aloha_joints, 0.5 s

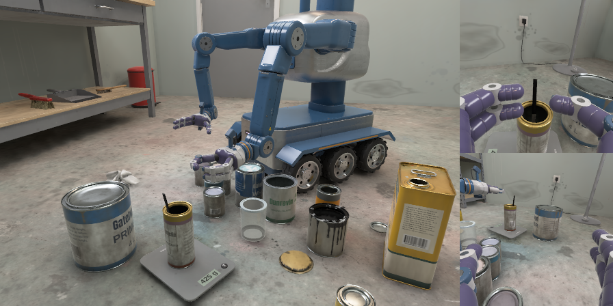R joints 93 10 100 -58 90 74, 542 -101 240, 66 75 -8, 75 -64 15, 126, tips 0 -75 146, 12 74 147, -12 74 147. L joints 95 15 82 0 73 90, 712 391 261, 96 26 -8, 26 -97 2, 26, tips 0 23 129, 12 -21 131, -12 -21 131. Torso joints 134. Camera 971 1069 566, -43 -84 -33, -89 46 -1
[1.654, 0.268, 1.425, -0.004, 1.280, 1.577, 0.21, 0.000, 0.023, 0.129, 0.012, -0.021, 0.131, -0.012, -0.021, 0.131, 1.627, 0.171, 1.744, -1.014, 1.562, 1.296, 1.00, 0.000, -0.075, 0.146, 0.012, 0.074, 0.147, -0.012, 0.074, 0.147, 0.134]

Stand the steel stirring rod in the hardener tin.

done
